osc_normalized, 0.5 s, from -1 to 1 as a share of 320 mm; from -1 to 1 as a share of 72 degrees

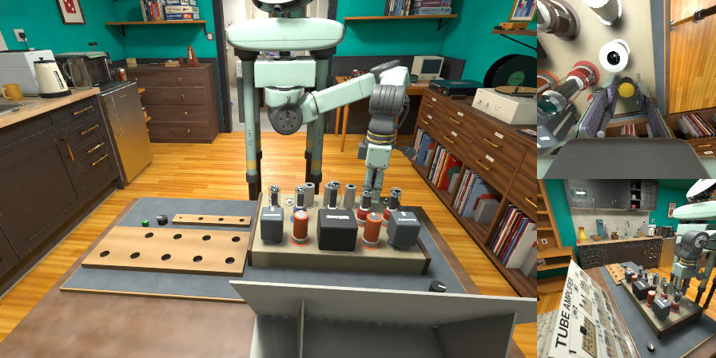R 543 228 111, 0 0 -100, -97 26 0, 31. Base. Camera 1203 -13 514, -88 -4 -48, -4 100 -2

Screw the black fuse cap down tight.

[0.000, 0.000, 0.000, 0.001, 0.001, 0.103, 1.00, 0.000, 0.000, 0.000]
